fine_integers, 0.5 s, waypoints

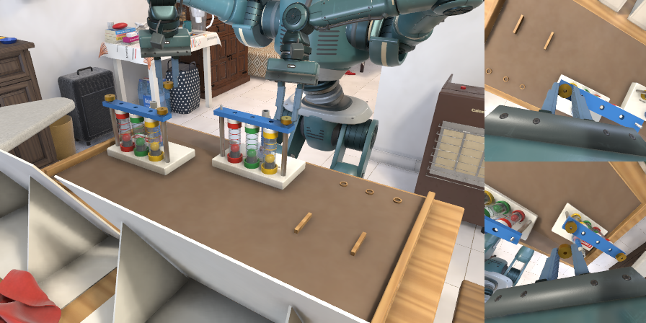R 491 -189 245, -11 -13 -99, 74 -67 1, 24. L 411 95 195, 34 8 -94, 25 -97 0, 25. Base. Camera 1152 466 526, -73 -49 -48, -55 83 0
49068,-18913,24534,27958,12321,-2292,2401,41052,9470,19519,-30284,-3844,-5423,2499,0,0,0

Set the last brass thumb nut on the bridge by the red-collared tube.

42072,-9934,22983,26576,14867,-2163,41,41017,9501,19399,-30225,-3846,-5369,58,4,16,4
